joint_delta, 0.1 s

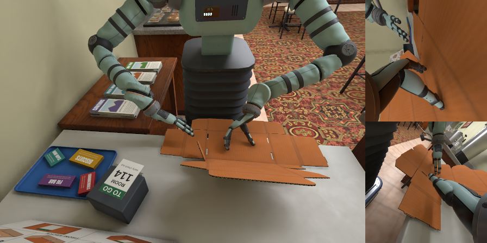R joints 25 57 -51 104 93 -48 -30, 368 -184 805, 1 5 -100, 27 96 5, 26, tips 46 87 62, 22 121 81, 4 131 84. L joints 39 42 -81 106 -5 -48 38, 415 71 793, 67 13 -73, -24 97 -5, 81, tips 13 10 103, 18 -86 105, 3 -90 105. Torso joints 309. Base. Camera 894 -72 1324, -75 -9 -66, -7 100 -6

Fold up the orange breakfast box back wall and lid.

R467490488577354512650499t501500500i500500500m500500501 L525518495530568481483488t513489502i508513503m500500500 B500500500
